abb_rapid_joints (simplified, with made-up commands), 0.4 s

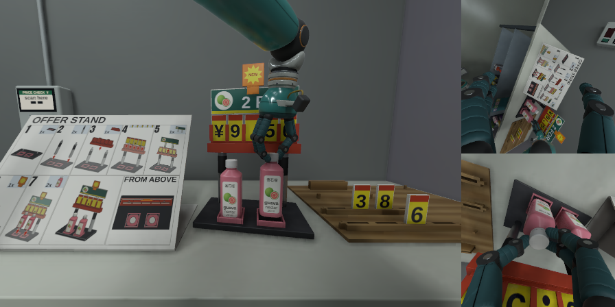R joints 127 -7 109 128 83 82 23, 357 -400 184, 16 -9 -98, 47 89 -1, 20, tips 0 -19 145, 12 19 146, -12 17 146. L joints 105 108 -49 118 -60 76 24, 397 278 415, 56 -36 -75, 71 -25 66, 126, tips 0 75 145, 12 -74 147, -12 -74 147. Torso joints 471. Base. Head -46 6. Camera 172 -66 225, 69 -71 -11, -72 -70 0
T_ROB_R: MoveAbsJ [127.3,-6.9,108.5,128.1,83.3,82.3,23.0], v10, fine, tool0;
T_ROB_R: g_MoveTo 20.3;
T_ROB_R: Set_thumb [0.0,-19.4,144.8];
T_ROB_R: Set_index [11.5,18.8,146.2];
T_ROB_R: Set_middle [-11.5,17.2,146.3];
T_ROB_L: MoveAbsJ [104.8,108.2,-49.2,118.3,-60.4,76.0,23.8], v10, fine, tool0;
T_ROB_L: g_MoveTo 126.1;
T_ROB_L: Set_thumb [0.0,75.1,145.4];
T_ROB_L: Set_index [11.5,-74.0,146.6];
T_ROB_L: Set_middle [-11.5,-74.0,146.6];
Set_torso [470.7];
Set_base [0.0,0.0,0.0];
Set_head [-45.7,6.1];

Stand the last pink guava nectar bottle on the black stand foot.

T_ROB_R: MoveAbsJ [126.7,-7.3,109.2,128.5,84.4,82.0,22.9], v20, fine, tool0;
T_ROB_R: g_MoveTo 5.4;
T_ROB_R: Set_thumb [0.0,-0.7,136.8];
T_ROB_R: Set_index [11.5,2.0,139.4];
T_ROB_R: Set_middle [-11.5,1.6,140.3];
Set_head [-45.6,6.1];
